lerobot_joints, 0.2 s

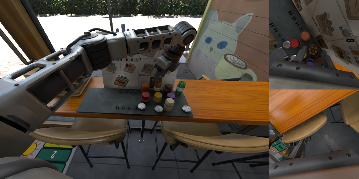R joints 128 70 -117 93 -78 98 20, 422 -416 184, 0 0 -100, 0 -100 0, 70. L joints 92 2 -86 61 77 -102 117, 538 25 121, 13 23 -97, 87 -50 -1, 52. Torso joints 480. Base. Head 17 43. Camera 119 24 409, 70 22 -68, 29 -96 0
{"right_j1.pos": 127.8, "right_j2.pos": 70.3, "right_j3.pos": -117.3, "right_j4.pos": 92.7, "right_j5.pos": -77.5, "right_j6.pos": 98.1, "right_j7.pos": 20.4, "right_grip.pos": 64, "left_j1.pos": 92.5, "left_j2.pos": 2.1, "left_j3.pos": -86.0, "left_j4.pos": 61.1, "left_j5.pos": 77.0, "left_j6.pos": -102.2, "left_j7.pos": 117.0, "left_grip.pos": 47, "t1.pos": 480.2, "forward.pos": 0.0, "left.pos": 0.0, "turn_left.pos": 0.0, "pan.pos": 17.1, "tilt.pos": 43.0}

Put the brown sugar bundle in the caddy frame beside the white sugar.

{"right_j1.pos": 127.7, "right_j2.pos": 70.3, "right_j3.pos": -117.3, "right_j4.pos": 92.7, "right_j5.pos": -77.5, "right_j6.pos": 98.1, "right_j7.pos": 20.4, "right_grip.pos": 64, "left_j1.pos": 92.5, "left_j2.pos": 1.4, "left_j3.pos": -86.0, "left_j4.pos": 60.2, "left_j5.pos": 76.7, "left_j6.pos": -101.8, "left_j7.pos": 116.7, "left_grip.pos": 47, "t1.pos": 480.2, "forward.pos": 0.0, "left.pos": 0.0, "turn_left.pos": 0.0, "pan.pos": 17.0, "tilt.pos": 43.0}
